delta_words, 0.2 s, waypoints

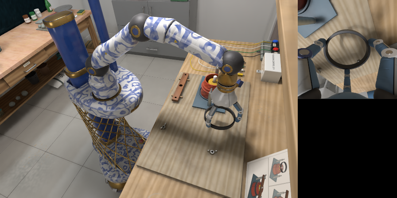R 213 620 503, 0 100 0, 13 -1 -99, 113, tips 0 -66 147, 56 31 147, -56 32 147. Base. Camera 1572, -8 70 71, 99 12 0

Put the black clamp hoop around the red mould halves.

R right 10 up 60 away 50 tipaway 0 close 15t500511501i482491501m518491501 B500500500
